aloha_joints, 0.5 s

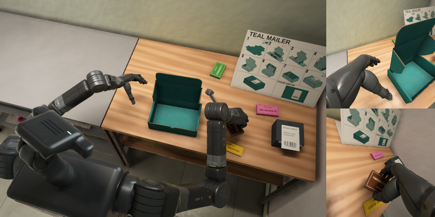R joints 26 38 -5 105 8 -104 55, 479 -446 898, 0 -1 -100, 58 -82 1, 57, tips 15 13 124, 21 84 125, 4 85 125, -13 85 122, -27 82 110. L joints 47 23 -45 107 42 -71 59, 499 -11 942, -7 -53 -84, -99 14 0, 96, tips 15 12 123, 21 -106 124, 4 -106 125, -13 -107 121, -28 -104 102. Torso joints 296. Base. Camera -88 -335 1969, 45 16 -88, 28 -96 -4
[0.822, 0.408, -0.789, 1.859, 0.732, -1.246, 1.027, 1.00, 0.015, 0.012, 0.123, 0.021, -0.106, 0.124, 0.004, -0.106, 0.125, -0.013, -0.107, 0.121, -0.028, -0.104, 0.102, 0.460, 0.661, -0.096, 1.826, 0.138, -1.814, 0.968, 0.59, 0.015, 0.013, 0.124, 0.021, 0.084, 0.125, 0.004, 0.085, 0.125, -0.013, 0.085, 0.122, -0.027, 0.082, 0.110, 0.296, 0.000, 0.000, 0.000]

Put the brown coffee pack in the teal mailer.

[0.822, 0.408, -0.789, 1.860, 0.731, -1.246, 1.028, 1.00, 0.015, 0.012, 0.123, 0.021, -0.106, 0.124, 0.004, -0.106, 0.125, -0.012, -0.106, 0.122, -0.028, -0.104, 0.103, 0.286, 0.669, -0.097, 2.159, 0.283, -1.802, 0.833, 0.44, 0.013, 0.024, 0.123, 0.021, 0.078, 0.125, 0.004, 0.083, 0.125, -0.012, 0.082, 0.122, -0.027, 0.082, 0.110, 0.296, 0.000, 0.000, 0.000]
